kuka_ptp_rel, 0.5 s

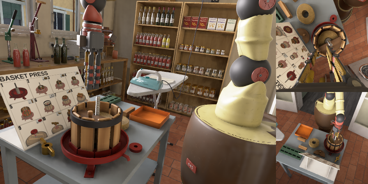R joints 20 10 25 88 0 55 -38, 572 -199 284, 0 -1 -100, -31 95 -1, 36. Torso joints 255. Base. Camera 644 467 460, -36 -89 -29, -93 34 11

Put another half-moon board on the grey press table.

PTP_REL {A1 -5.10, A2 0.01, A3 2.41, A4 2.36, A5 -0.07, A6 -4.67, A7 -16.00}
